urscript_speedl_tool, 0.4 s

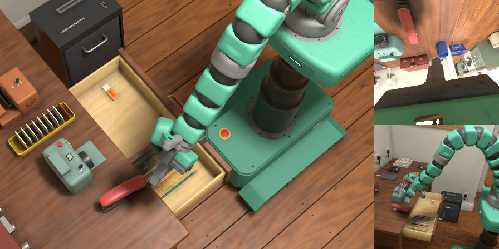R 0 1507 506, -46 72 -53, 75 -1 -67, 0. Camera 1838, 5 91 40, 100 -5 0

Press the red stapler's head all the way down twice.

speedl(in_tool([0.021, -0.139, 0.107, 0.21, -0.48, 0.12]), a=5)
rq_move(255)
